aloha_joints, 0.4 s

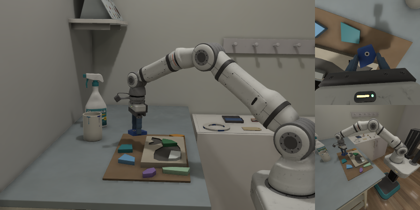R joints 35 50 65 0 65 119, 619 -394 81, 1 0 -100, 44 -90 1, 54. Torso joints 540. Base. Camera 405 1018 509, 8 -97 -22, -100 -9 1
[0.615, 0.868, 1.128, 0.003, 1.137, 2.073, 0.49, 0.540, 0.000, 0.000, 0.000]

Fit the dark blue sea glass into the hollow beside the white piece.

[0.567, 0.693, 1.461, 0.011, 0.988, 1.340, 0.45, 0.540, 0.000, 0.000, 0.000]
